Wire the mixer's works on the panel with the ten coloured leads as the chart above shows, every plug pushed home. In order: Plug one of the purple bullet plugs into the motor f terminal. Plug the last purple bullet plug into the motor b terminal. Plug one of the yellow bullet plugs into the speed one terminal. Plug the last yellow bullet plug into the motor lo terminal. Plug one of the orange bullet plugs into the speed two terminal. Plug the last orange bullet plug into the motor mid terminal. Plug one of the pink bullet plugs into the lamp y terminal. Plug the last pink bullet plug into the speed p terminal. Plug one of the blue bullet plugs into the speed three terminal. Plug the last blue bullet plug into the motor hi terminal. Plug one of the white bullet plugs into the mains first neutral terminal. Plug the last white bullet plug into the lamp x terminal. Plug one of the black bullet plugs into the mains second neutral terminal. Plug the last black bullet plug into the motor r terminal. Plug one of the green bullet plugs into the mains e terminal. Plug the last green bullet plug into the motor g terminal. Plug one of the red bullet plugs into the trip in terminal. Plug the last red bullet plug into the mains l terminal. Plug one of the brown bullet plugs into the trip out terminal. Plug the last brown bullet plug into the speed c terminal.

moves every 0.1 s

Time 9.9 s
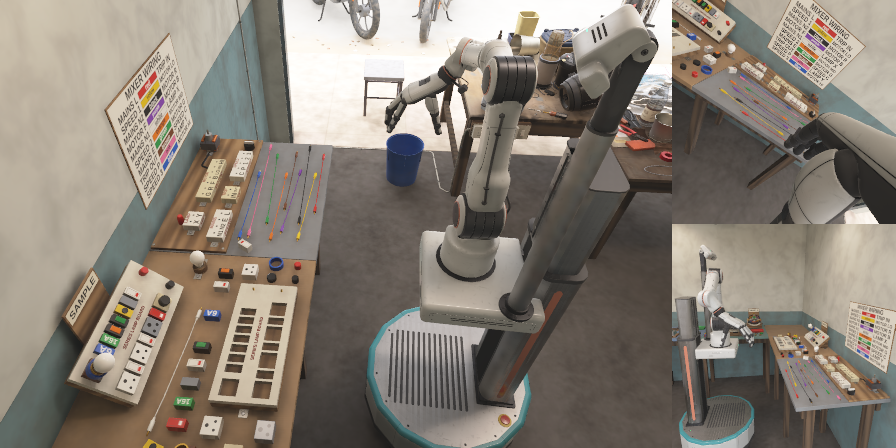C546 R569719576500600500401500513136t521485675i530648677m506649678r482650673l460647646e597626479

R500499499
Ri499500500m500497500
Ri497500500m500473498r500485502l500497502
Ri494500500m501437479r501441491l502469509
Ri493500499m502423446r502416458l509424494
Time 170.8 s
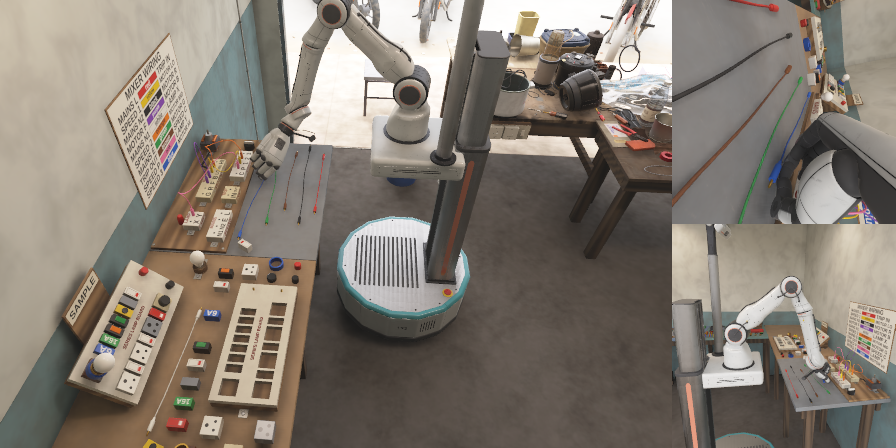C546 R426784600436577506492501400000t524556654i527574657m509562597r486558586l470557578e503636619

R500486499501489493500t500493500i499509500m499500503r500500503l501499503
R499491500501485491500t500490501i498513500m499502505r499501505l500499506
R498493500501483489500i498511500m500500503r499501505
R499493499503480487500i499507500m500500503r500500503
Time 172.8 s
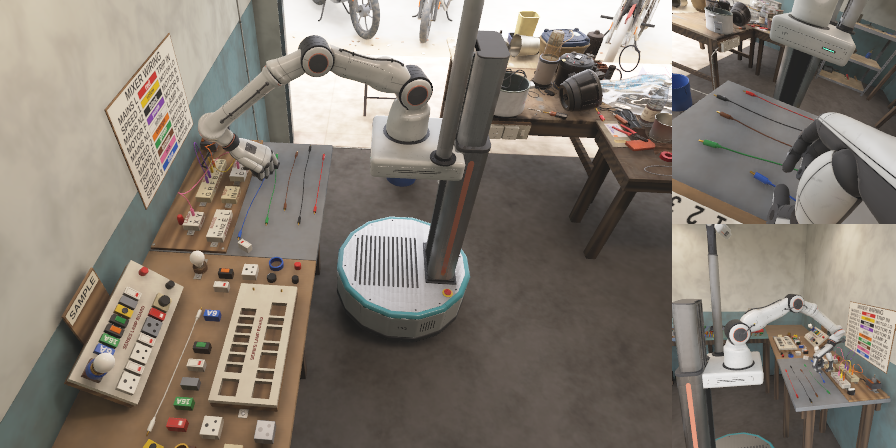C546 R429774590493595531599510490008t524546655i525589657m509561606r486557594l469556584e487660586

hold
R501499501
hold
R502500501
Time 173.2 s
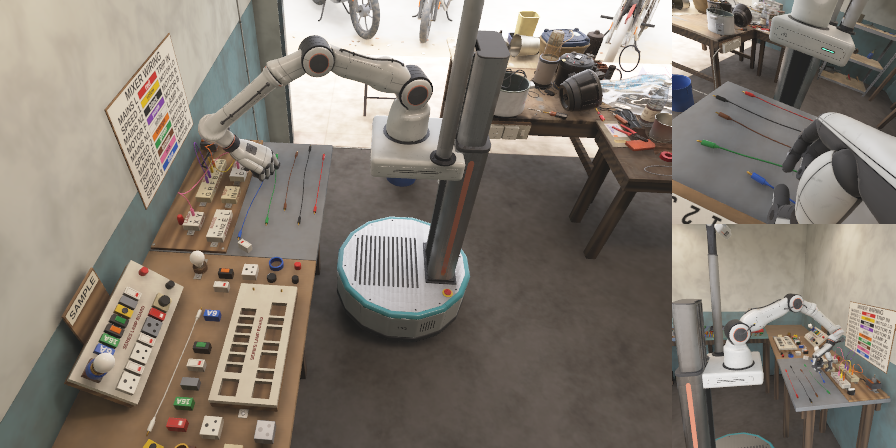C546 R429774590493595531599510490008t524546655i525589657m509561606r486557594l469556584e487660586

R503507507500501500500
R505515513500504500500
R506524516500508500500
R505527515500509500500
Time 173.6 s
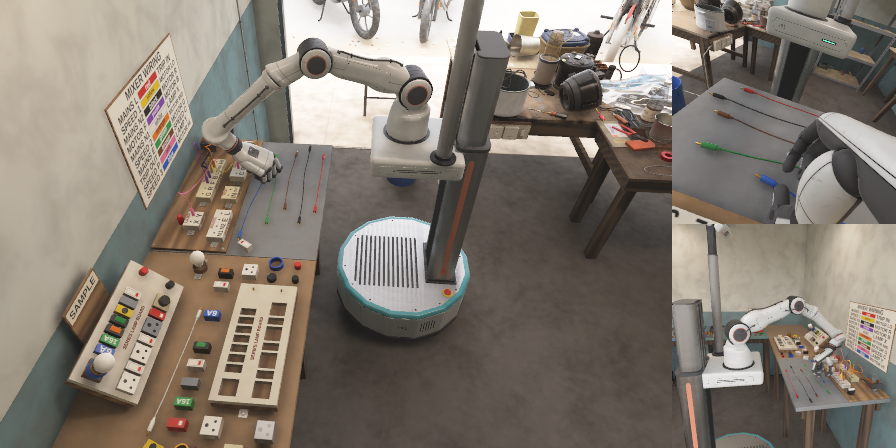C546 R431781594496595532598510484008t524546655i525589657m509561606r486557594l469556584e486663589

R504523510499506500500
R502516504
R501508501500500501500
hold
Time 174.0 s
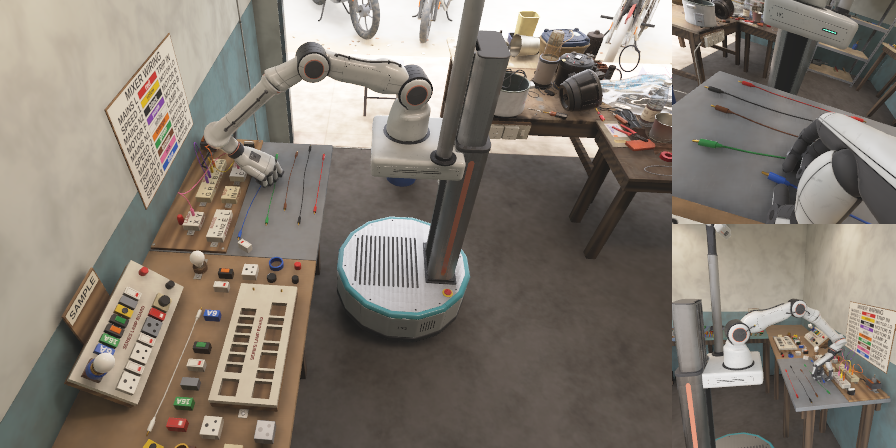C546 R432788597497595531597510479008t524546655i525588655m509561606r486557594l469556584e484667590

Ri499500501
hold
Ri499499502
R500502501t500500499
R500501501
hold
Ri500498502
Rt500500501
hold
Rt500502500i500496500
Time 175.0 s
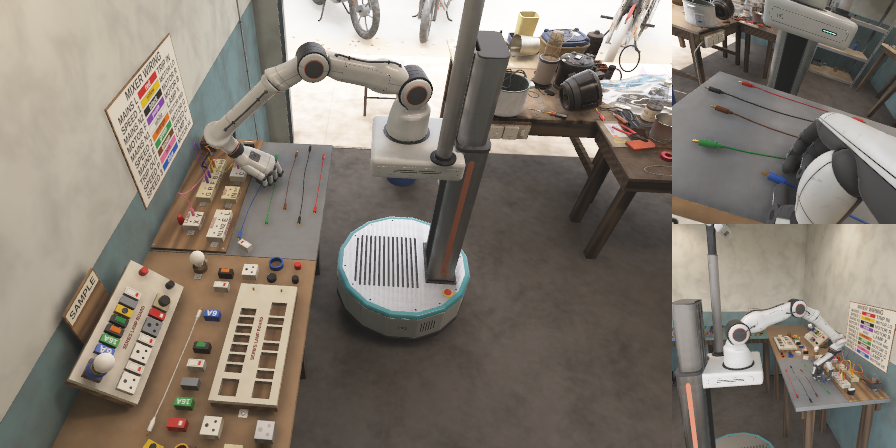C546 R432787597498595531597509479007t524546655i525587657m509561605r486557594l469556584e484667590

Rt500505500i500494500
hold
Rt500504500i501495500
Rt500503500i501495500
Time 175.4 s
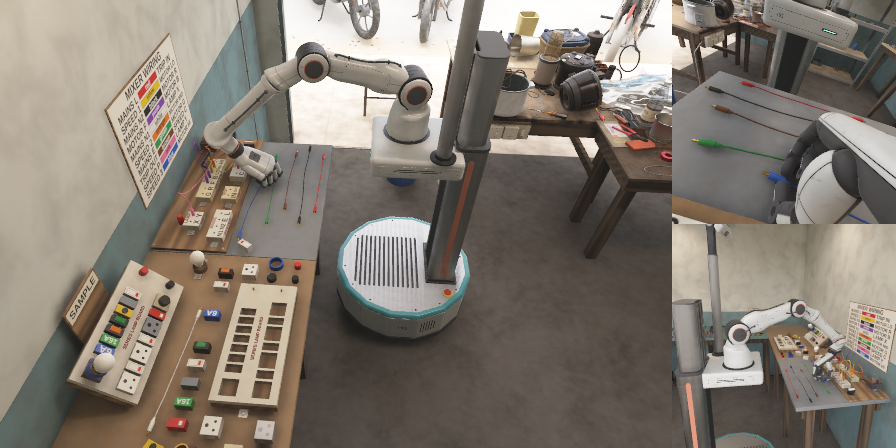C546 R431788597498595531597509479000t524550655i526582656m509561605r486557594l469556584e484667590

Rt500503500
Rt500503500i500496501
Rt500500499i499499500
Rt500503498i500497499m500500497r500500498l501500498
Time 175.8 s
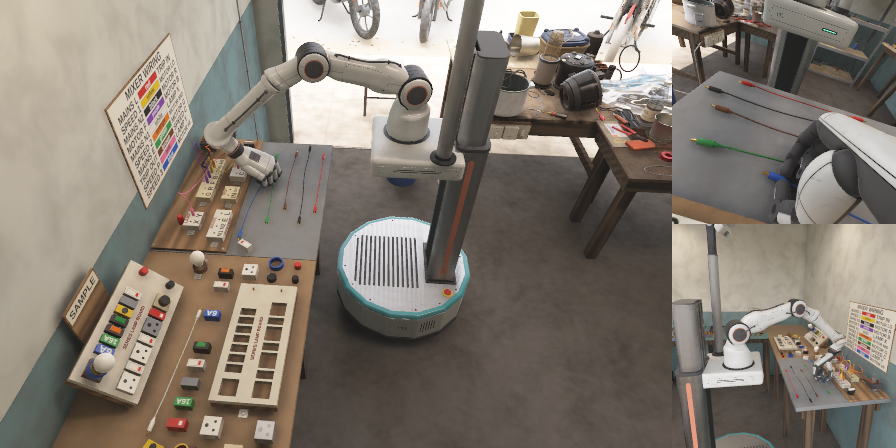C546 R431788597497595531597510479000t524552655i526578657m509561605r486557594l469556584e484667590

Rt501504498i501496498m500499495r500500496l501501496
R501500500r500500496
R501498500m500500495r500500496l501501496
R501495501i500497499m500500495r500500496l500501497
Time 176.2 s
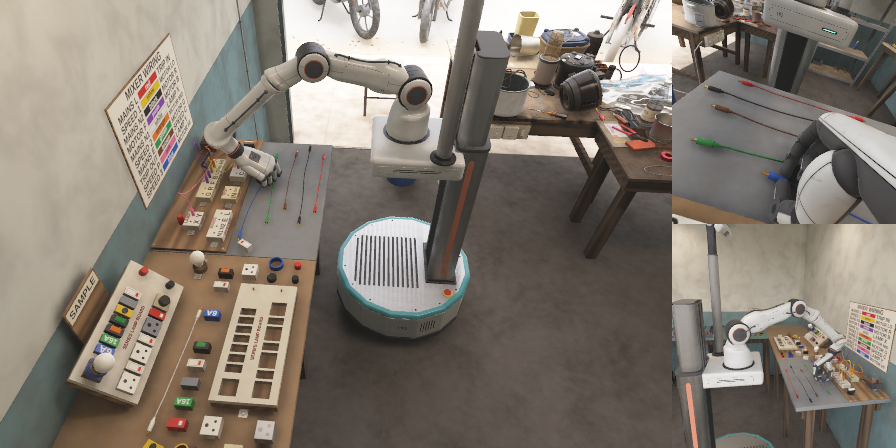C546 R431788597497595531597510479000t525552654i527577656m509561600r486557589l470557580e484667590

R501493501r500501496l500501497
R501491501t500502499i500498499m500501496r500501496l500501497
R501488501m500502498r500502498
R501486501m500501500l501499500
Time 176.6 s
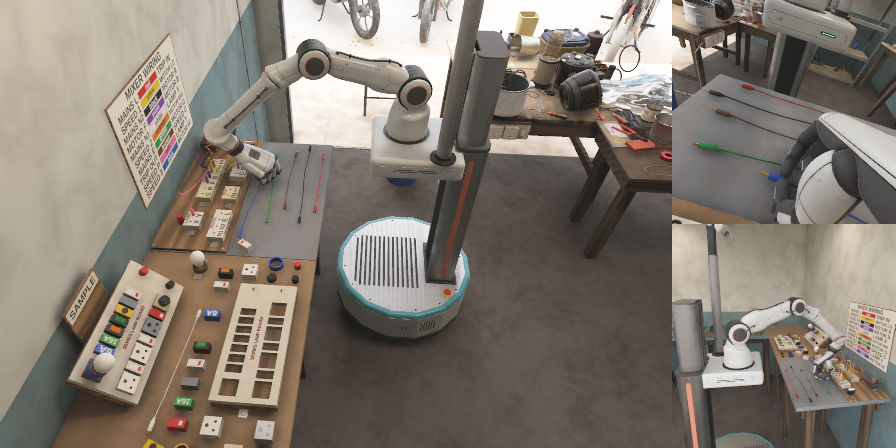C546 R431784597497595532597510479000t525553654i526578656m509562595r486558585l469558576e485664591

R501485500r500501501
R501485500
R501491501
R501496501
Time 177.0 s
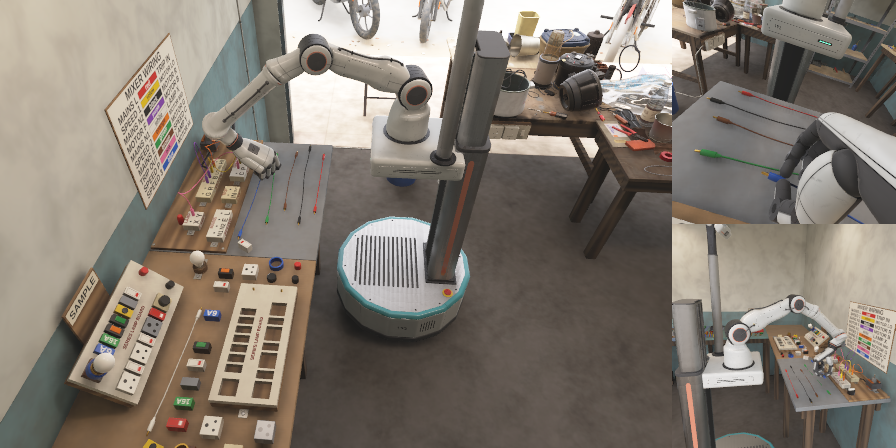C546 R432779597497595531597510479000t524553654i526578656m509562596r486559585l470557577e486661591

hold
hold
R504489504t500504498i500496498
R509477509t501506497i501494497m500501498r499501498l500501499
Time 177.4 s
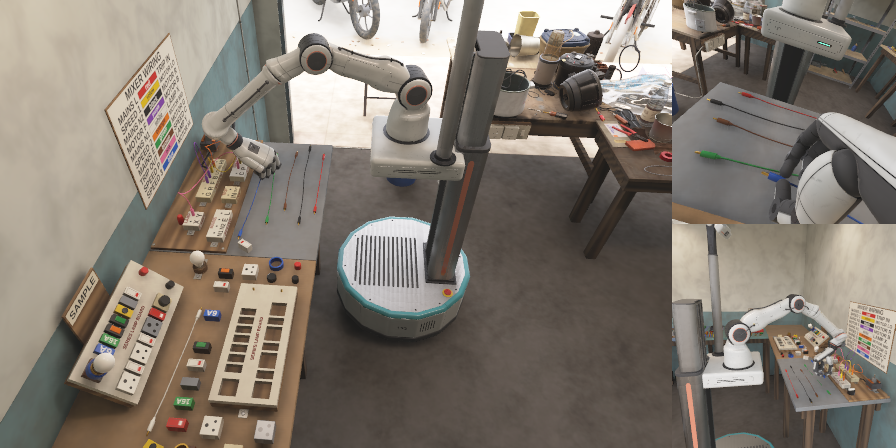C546 R432777597497595532597510479000t524553654i526578656m509562596r486559585l470557577e487660591

R519467520499501500500t501507497i501493497m500501497r499501496l500501497
R530463530498502500500m500501496
R537464538496503500500m500501496r500501497l500501497
R541467541495504500500t501509496i502492495r500501497
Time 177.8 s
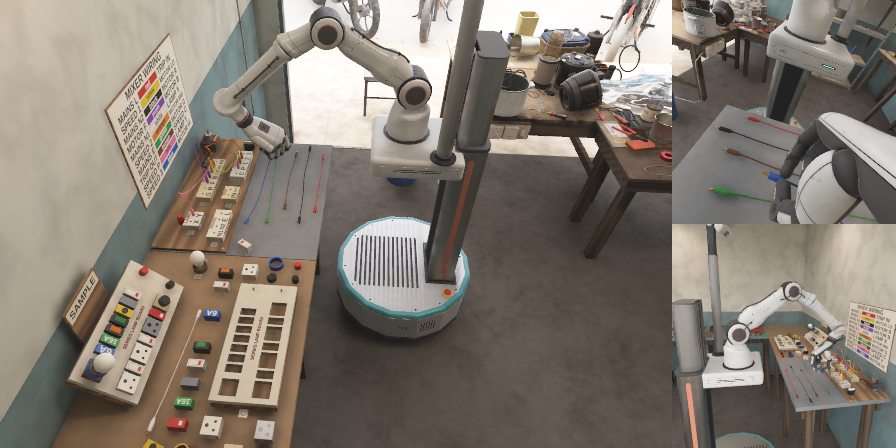C546 R443762609496596529597511477000t525553654i526577657m509563591r486560582l469558574e497641598

R542470543493505500500t501510495i502491494r500502498
R543472543492505500500t501512495i502489494m500500499
R544473545490506501500t502513494i502488493l500500499
R543475544488508502500t502515493i503487492
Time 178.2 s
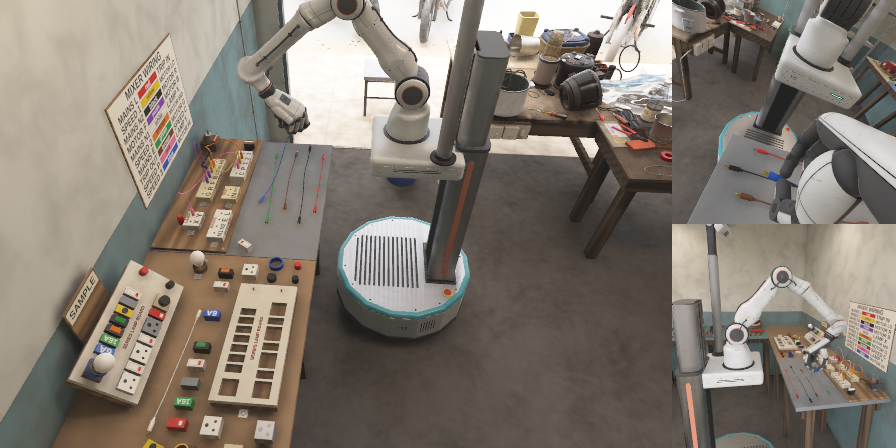C546 R462750627495598517594510469000t524553654i526577657m509564589r486561580l469559573e514624610

R541477543483510504500
R537480541479512506500t502514493
R523486531477514508500
R508494520476515510500
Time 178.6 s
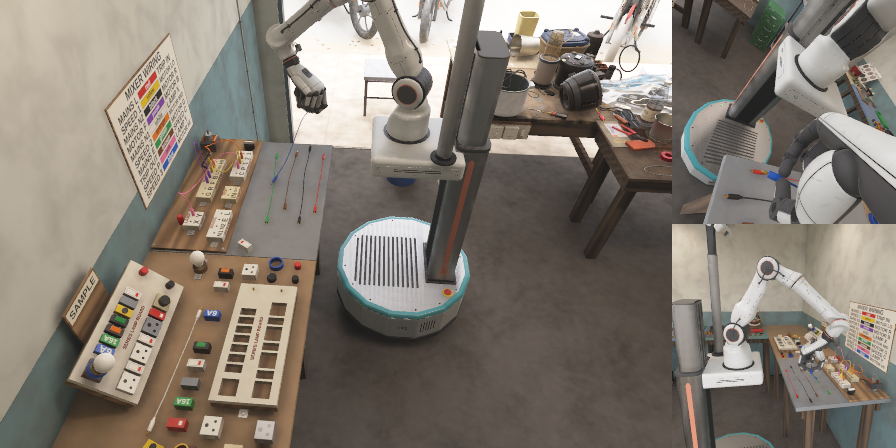C546 R476742642485598488587508450000t525554654i528577657m509564589r486561580l468559572e530617622

R490504509476515512500
R475511502477515515500
R460517497479514516500
R450521494481514516500
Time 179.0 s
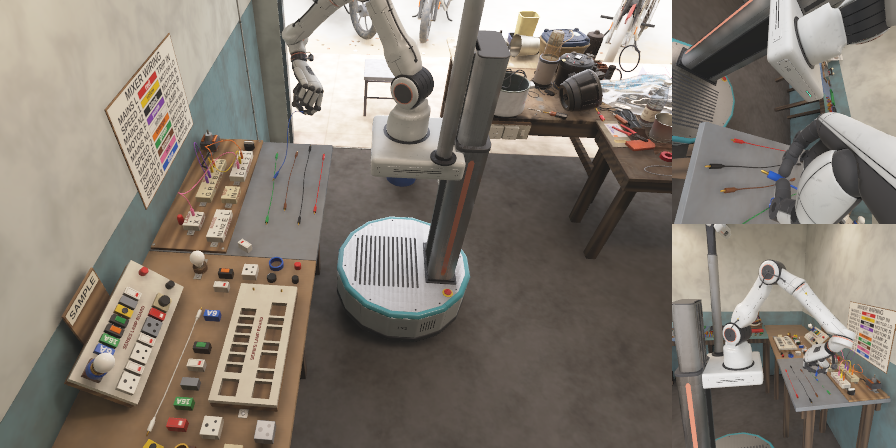C546 R465745642460584462573503431000t525554654i528577657m509564589r486561580l468559572e526624635

R443523491484512515500
R442522489488510514500
R441521485491509512500
R442519482493507509500
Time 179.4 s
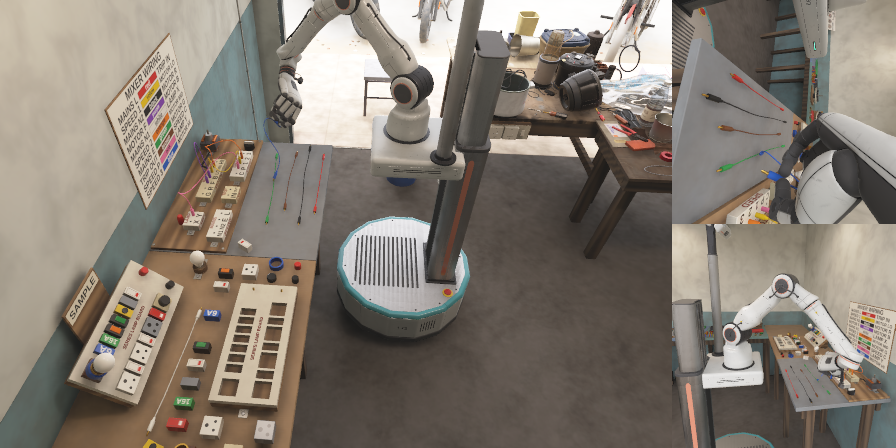C546 R439754637440566455561501421000t525554654i528577657m509564589r486561580l468559572e514637644

R443518479496505507500
R444517476
R450517475
R457518475500501502500
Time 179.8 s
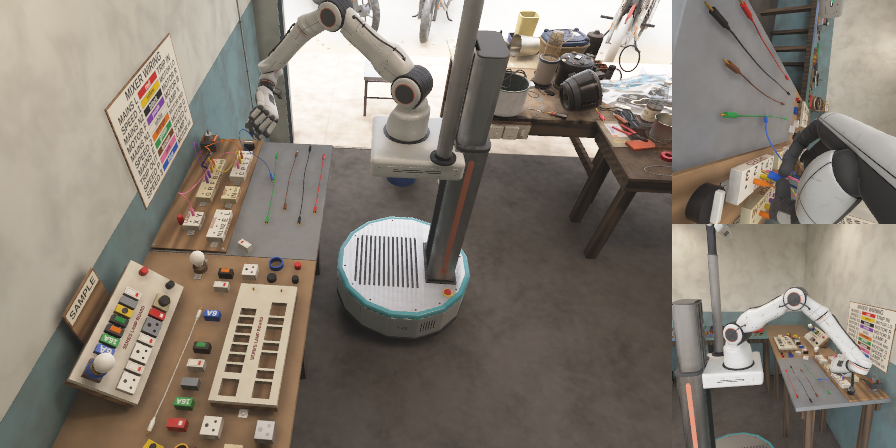C546 R417760629435561455558501419000t525554654i528577657m509564589r486561580l468559572e501650642

R471519482
R486517490
R495511496
hold
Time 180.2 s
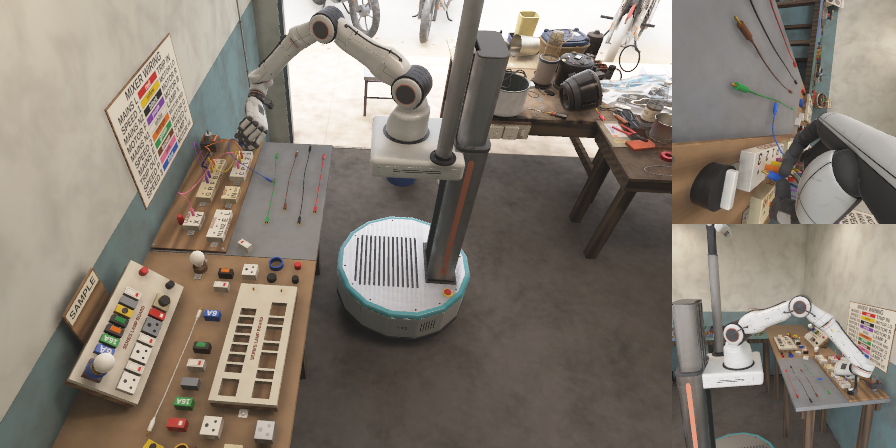C546 R406768622434560455558502418000t525554654i528577657m509564589r486561580l468559572e496658640

Rt502513494i500488493r500500499
Rt501508496i499492495m500501499l501501500
Rt502506497i500494496
Ri501494497
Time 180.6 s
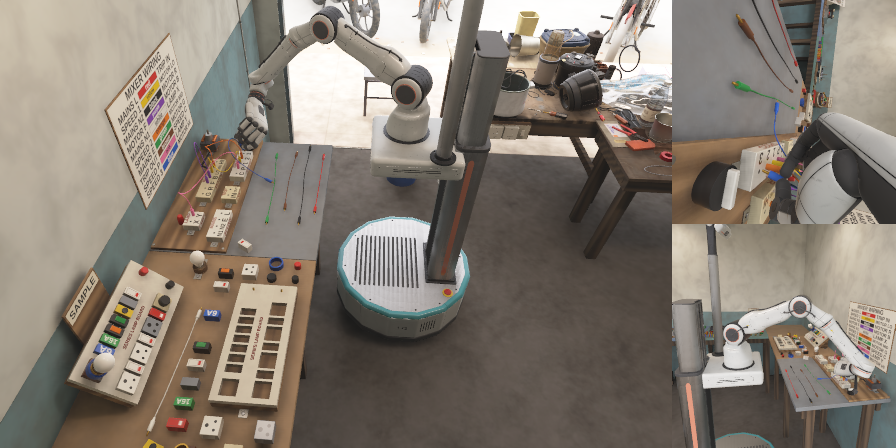C546 R406768622434560455557502418000t525553655i526577657m509564589r486561579l469560572e496658640

R499501497
R496504494t501506497
R495505493
R497503494
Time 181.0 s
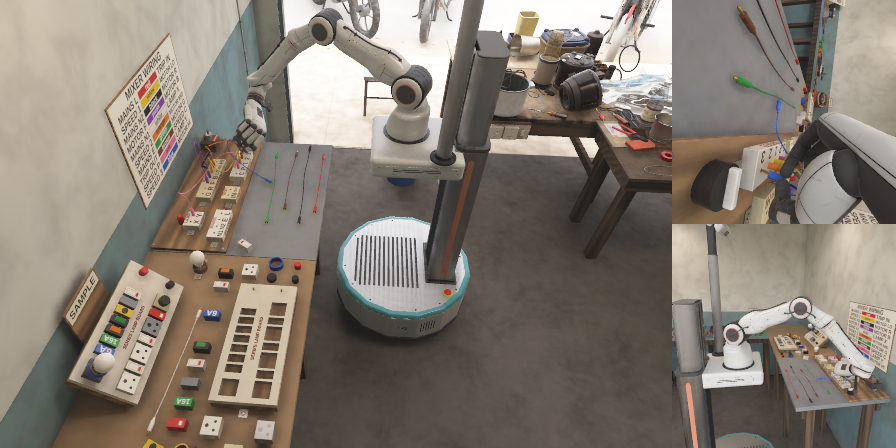C546 R404770620434560455557502418000t525553655i526578657m509565588r486561579l469560572e494660639

R499501496
R499503496t501507497i501494497
R499503498t501509496i501493496
R501502501t502510495i502491495
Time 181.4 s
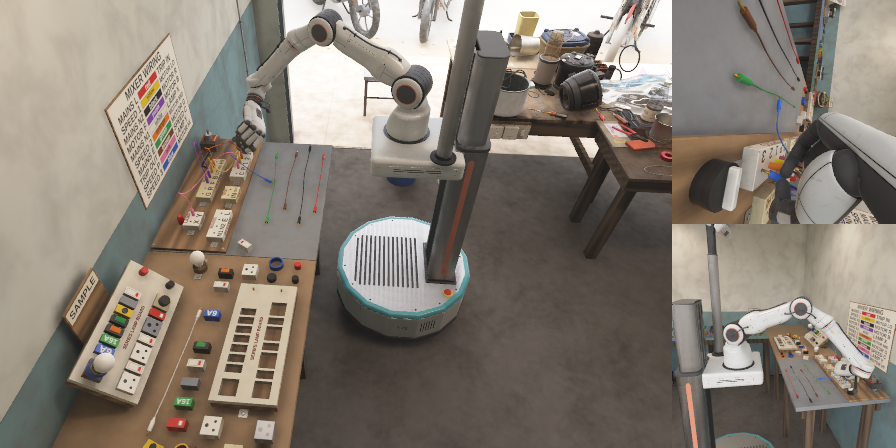C546 R404770620434560455557502418000t525553654i526577656m509565588r486561579l469560572e494660639

R501502502t502512495i502490495
R502502502t502513494i502488493
R504501503499500500500t502514493i502487492
R505501503498500500500
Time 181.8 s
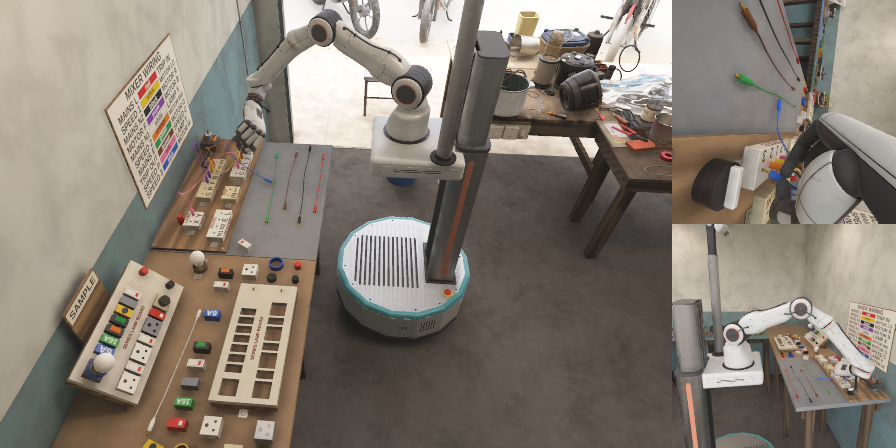C546 R404770621434560455557502418000t525553654i526577656m509565588r486561579l469560572e494660639

R506501503497500500500
R507501504496500501500
R506500504495500501500
R506500503495500500500
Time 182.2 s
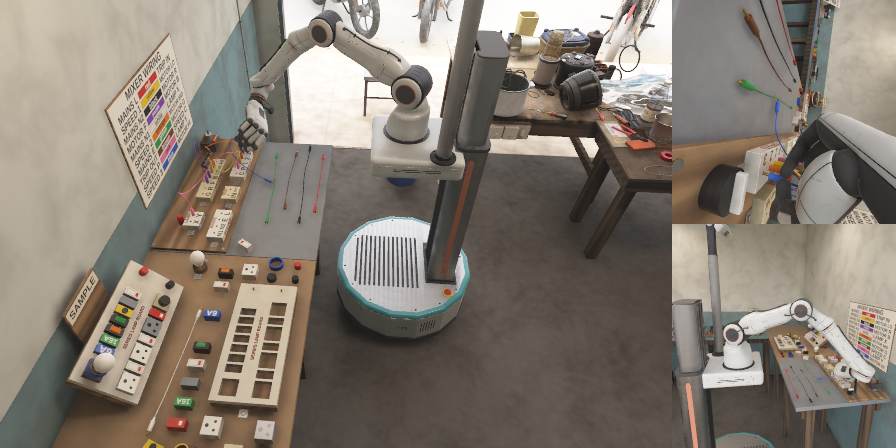C546 R406770622433556451557498418000t524553654i526577656m509565588r486561579l469560572e494662642

R505500502497500499500
R504500501
hold
hold
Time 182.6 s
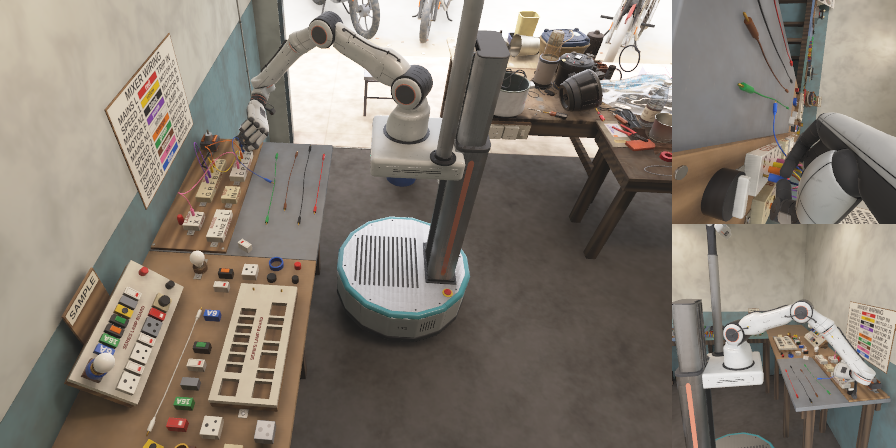C546 R406770622433555450557495418000t524553654i526578656m509565588r486561579l469560572e494663643

R502501500
R502502500
hold
R502502500
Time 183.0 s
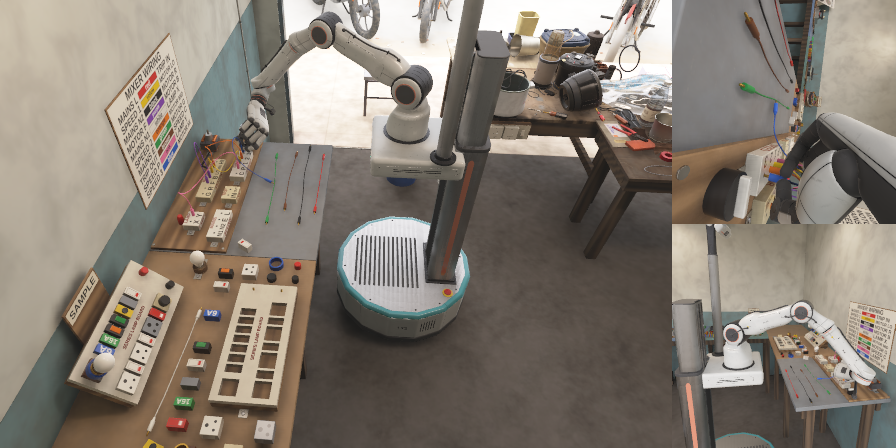C546 R406770623433555450557495418000t524553654i526578656m509565588r486561579l469560572e494664643

hold
hold
hold
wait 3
R503502499t505517491i504484490m500499501r499500500l500499501
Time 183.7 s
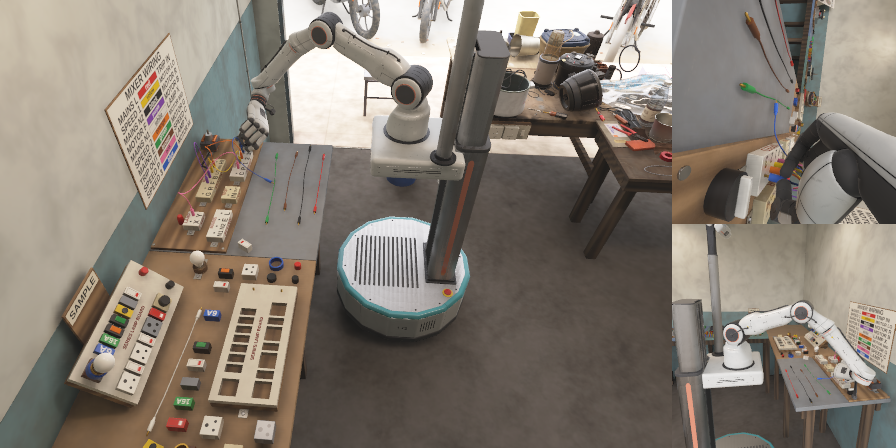C546 R406771623433556450557495418000t524553654i526578656m509565588r486561579l469560572e494664643

Rt506526485i506476483
R503504500t506529483i506474481
R503507500i506473481l501500500
R503509500t507529483
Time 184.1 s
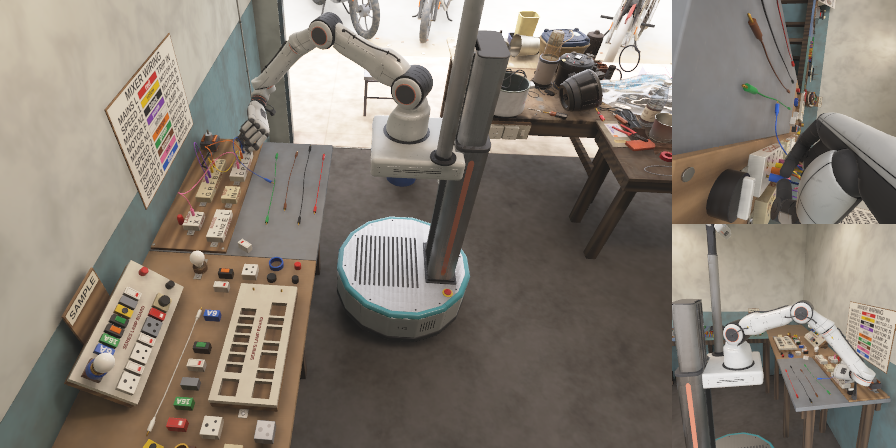C546 R407772623433555450557495418000t523554654i526578657m509564589r485561580l468559572e494664643

R503510501
R503511501
R503512501t506529482i506472480
R503511502
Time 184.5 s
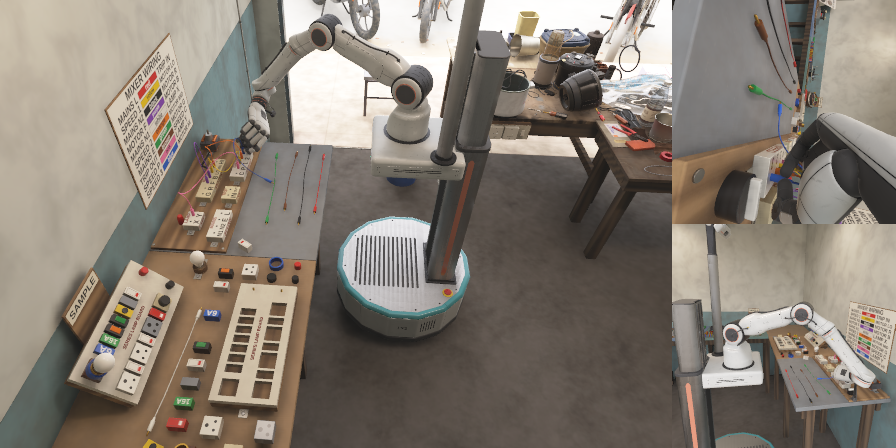C546 R407773623433555450557495418000t522555654i526578657m509564589r485561580l469559572e494666644

R503512502
R502511501
hold
hold
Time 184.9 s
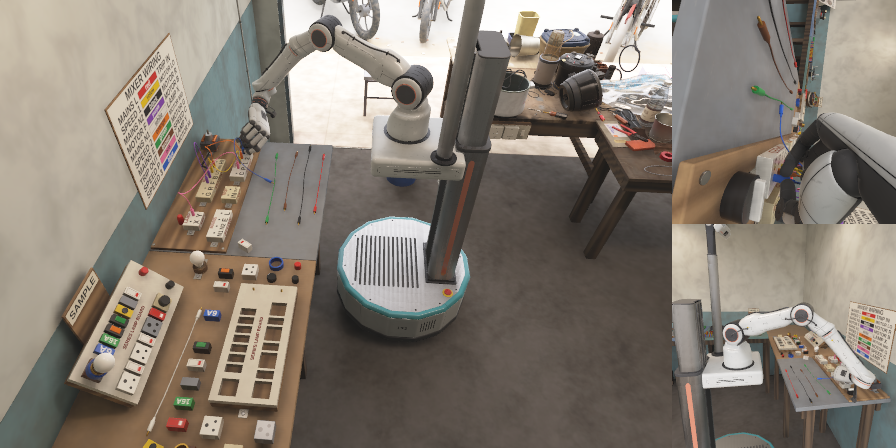C546 R407774623433555450557495418000t518556653i526579658m509564589r485561580l469559572e494667644

R501505500t508521489i505477485
R500501500t503507497i502491496
R500500500500500500500t500499500i500501500l500500501
R502500501l500500501
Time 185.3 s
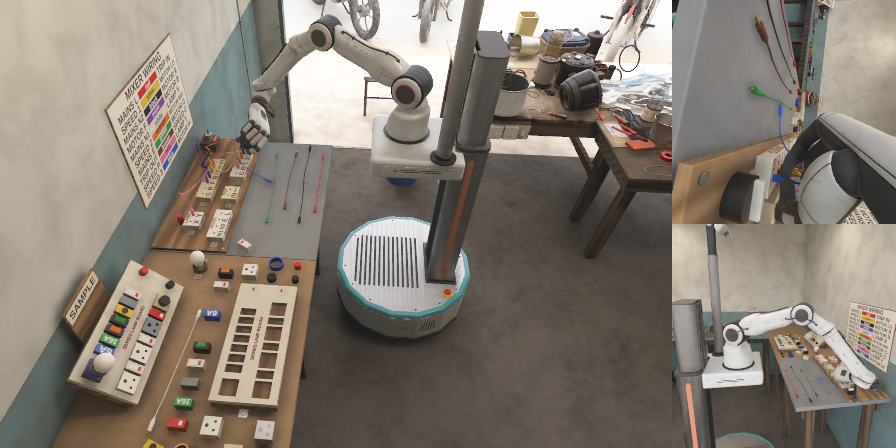C546 R407774624434556450557494418000t519555653i526580658m509564589r485561580l468559573e494666644

R509496506t499498500i499502500l501500500
R518489512t500497500i500502500l501500500
R531477519t501493500i499507499m500499502r500499502l501499501
R540470521501500498500t503493501i499507499m500499508r500500505l500499502
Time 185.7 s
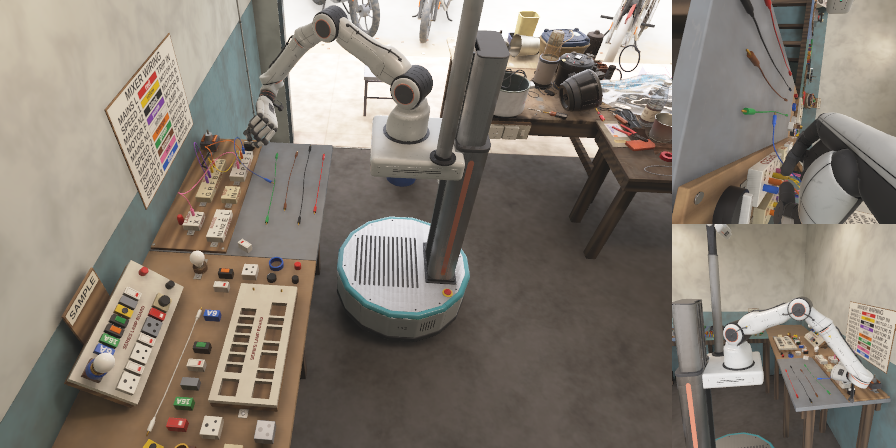C546 R417768630433556451557495418003t519550653i525585657m509563590r485561581l468558573e498660646

R540471513507503490500t504495501m500499508r500499506l501497507
R537476502513506482500t504497501m500500509r501495507l501499505
R528483492515508477500m500500504r501496506l502497505
R520489486514511475500t502499500m500500503r500498506l502498504
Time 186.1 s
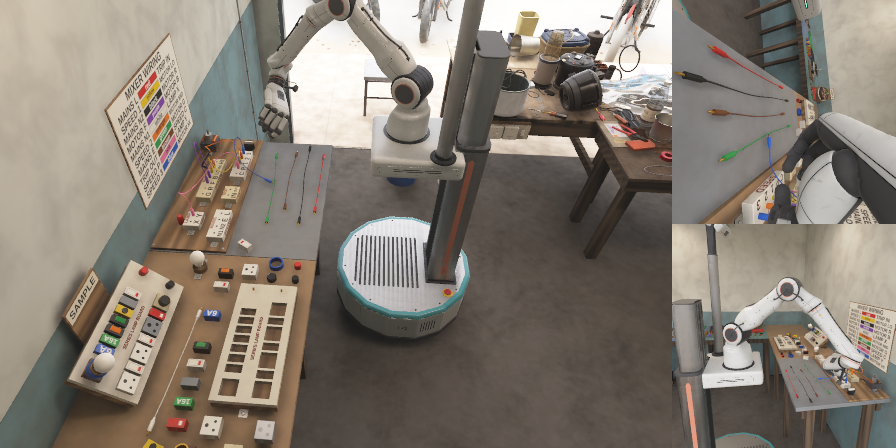C546 R432760631447579470545496411008t523546654i525588657m509562600r486556589l469555580e509639640

R513492480513513474500m500500503r500501505l501498504
R509493475512513474500t501500500r500500503
R503492469510514474500i500499499m500500503r500500502l500501502
R498492462508515474500m500500503
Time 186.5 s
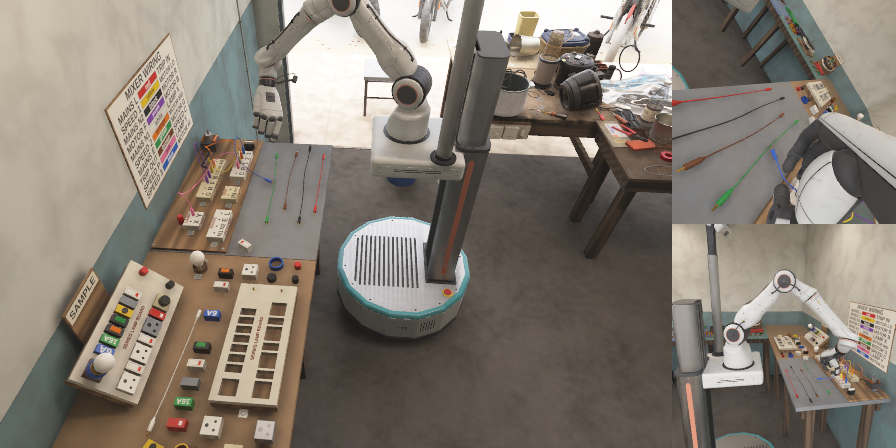C546 R436759622474596491526498404008t524545654i525588657m509562603r486557593l470554583e511631627

R492491453507515475500l500501501
R487491445505515475500
R483491442503514479500
R481493443501512484500
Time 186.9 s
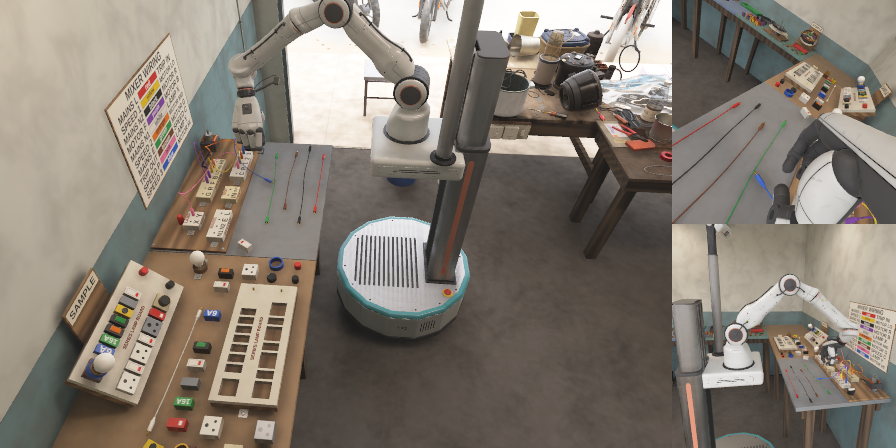C546 R431755597512599502502501400008t524545654i525588656m509562605r486557594l469555584e503635615

R482496447499508490500
R484501454499505495500
R489507469
R494511483
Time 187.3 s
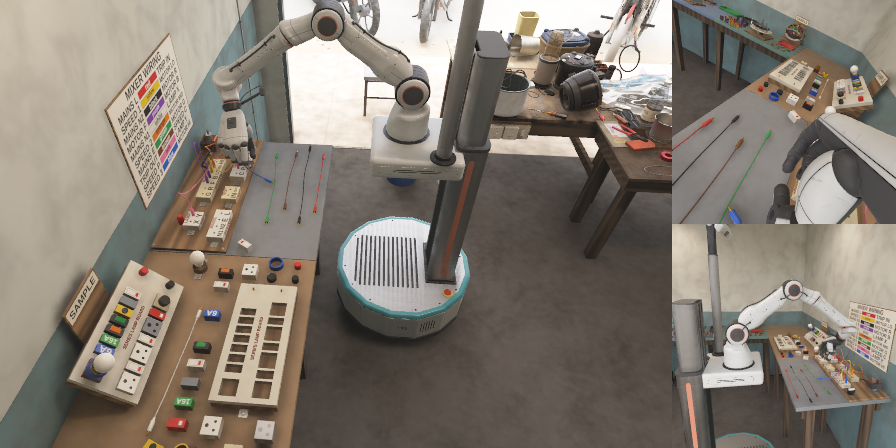C546 R425756579520598501496502400008t524546654i525588656m509562605r486557594l469555584e497641607

R498507494
hold
hold
hold
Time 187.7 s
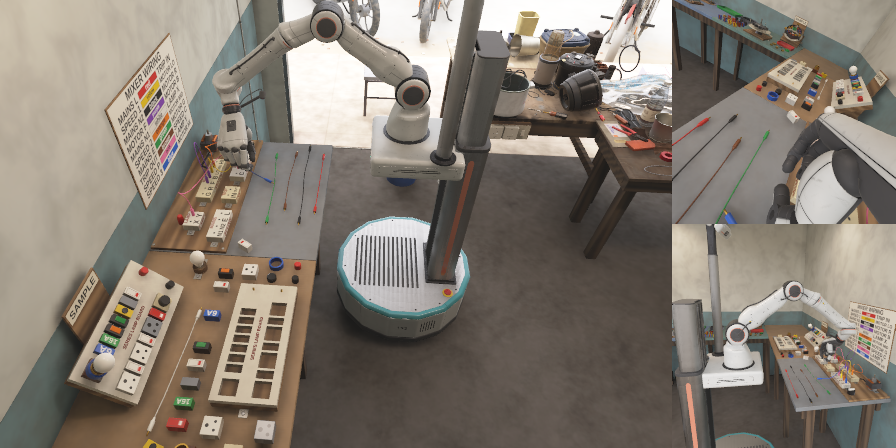C546 R424758578520598500496501400008t524546654i525588656m509562605r486557594l469555584e496642607

R504507509499503501500
R508514517500507503500
R511516521500516506500
R512516522501524509500
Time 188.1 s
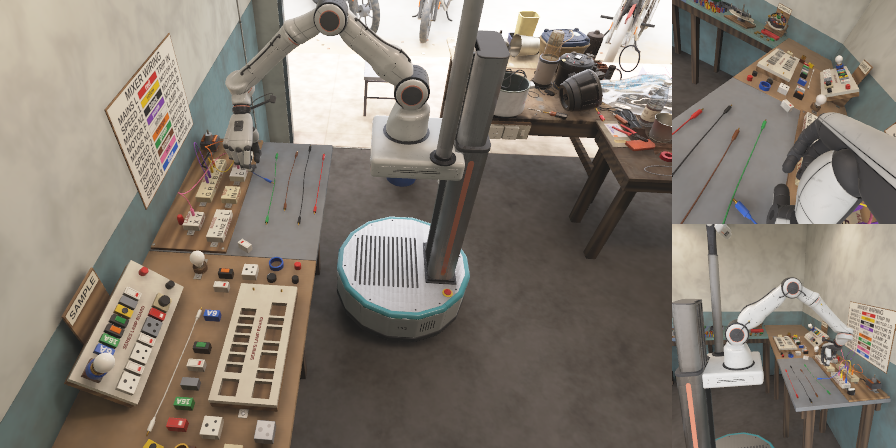C546 R426763584515599497483500402008t524546654i525588656m509562605r486557594l469555584e499638610

R513516522503526510500
R513517522504524509500
R511515520503514505500
R508513517502505502500
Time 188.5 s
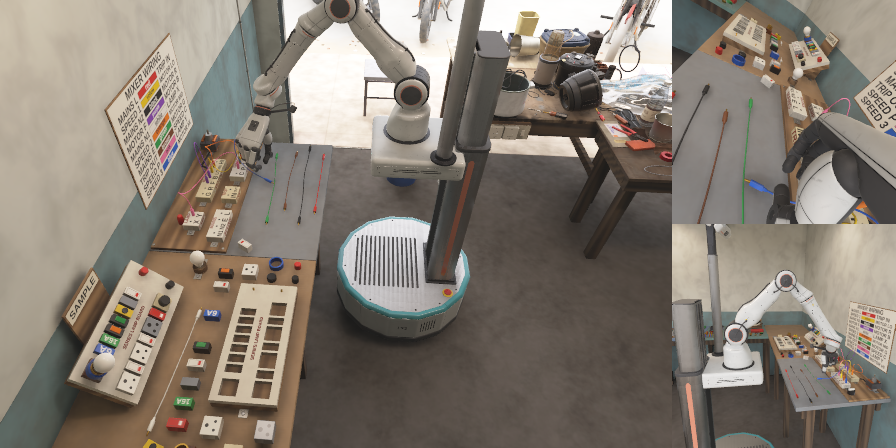C546 R431770593503600498452500412008t524546654i525588656m509562605r486557594l469555584e508630614

R504508510
hold
hold
hold
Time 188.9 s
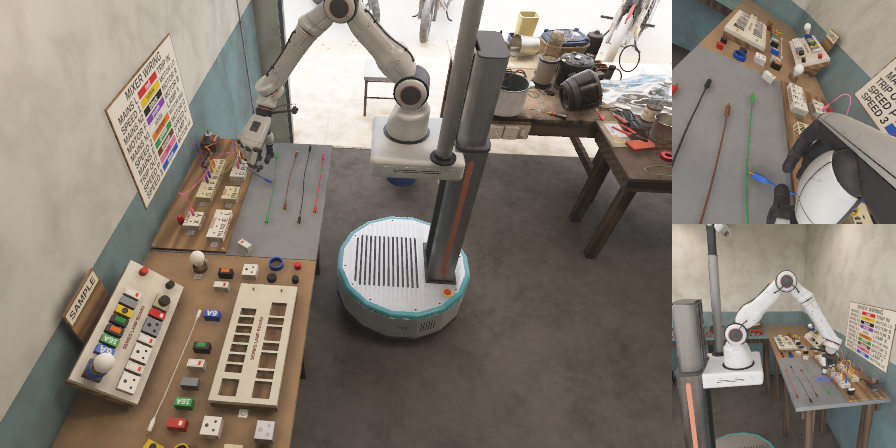C546 R432773596502600499452500412008t524546654i525588656m509562605r486557594l469555584e507631615

R502508496
R503518492
R504527490
R504529491500501501500
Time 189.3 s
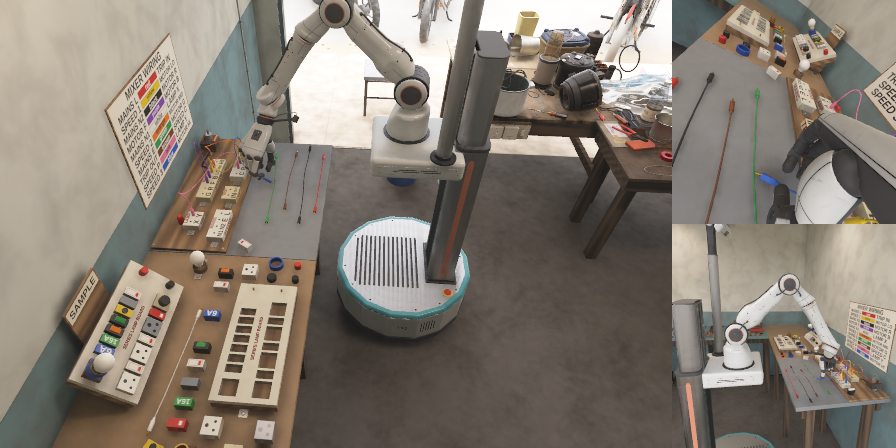C546 R432782592503600499452501413008t524546654i525588656m509562605r486557594l469555584e504634614

R503525495
R502517499
R501508500
hold
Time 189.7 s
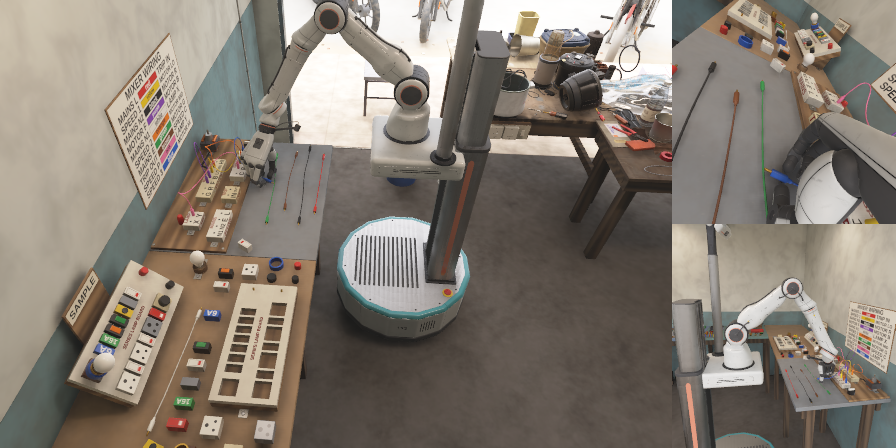C546 R433788591502600499451500413008t524546654i525587656m509562605r486557594l469555584e500639614

Ri500500501
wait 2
R501501500i500501501
R501502500
Ri499501502
hold
Rt500500501
hold
Ri499502503
hold
R501501501i499503502
Ri499503502
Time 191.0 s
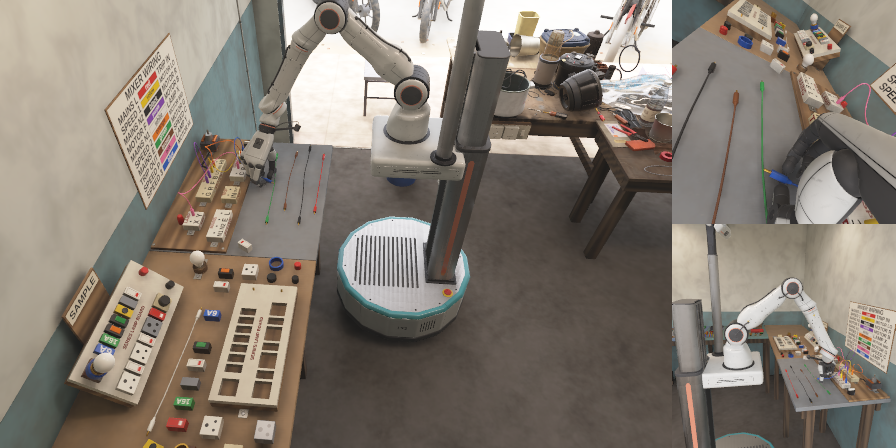C546 R433788591502600499451500413007t524546655i525586656m509562605r486557594l469555584e500639614

hold
Ri499503502
hold
Rt500503500i500499502
Rt500505500i500496501
hold
Rt500504500i501495500
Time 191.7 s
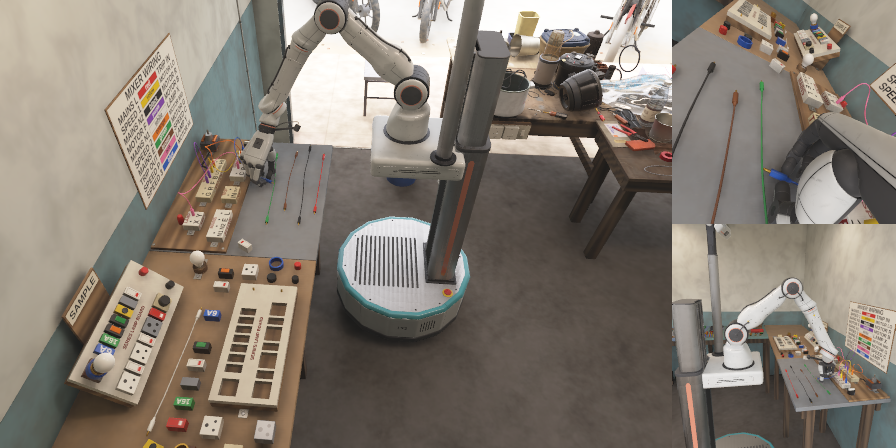C546 R432788591502600499451500413001t524550655i525583656m509562605r486557594l469555584e500639614

Rt500503500i501495500
Rt500503500
R502501500t500499499i499500500
Rt500501498i500499499m500500499r500501498l501500499
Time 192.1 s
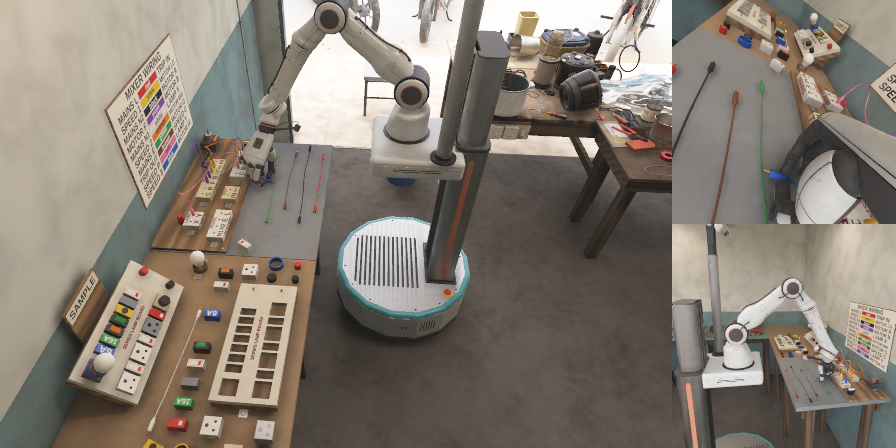C546 R433788591502600499451500413000t524551655i526581656m509562605r486557594l469555584e500639614

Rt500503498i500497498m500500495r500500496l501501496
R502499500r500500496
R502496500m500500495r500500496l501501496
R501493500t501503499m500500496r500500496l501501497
